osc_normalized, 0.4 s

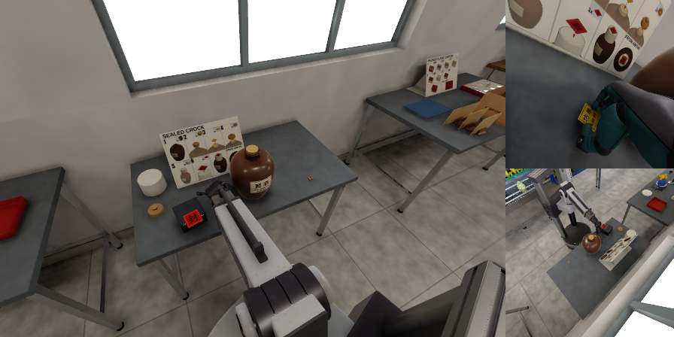R 607 -213 7, -2 1 -100, 65 -76 -2, 12, tips 17 25 104, 17 71 105, 6 33 74, -8 29 67, -17 31 59. Base. Head -42 45. Camera 14 116 885, 53 -47 -70, -67 -74 0

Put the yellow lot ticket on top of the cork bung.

[0.000, 0.007, 0.005, 0.000, 0.000, 0.000, 1.00, 0.000, 0.000, 0.000, 0.005, -0.006, -0.002, 0.000, 0.000, 0.000, 0.001, -0.001, -0.009, 0.000, 0.000, 0.000, 0.000, 0.000, 0.000, 0.000, 0.000]
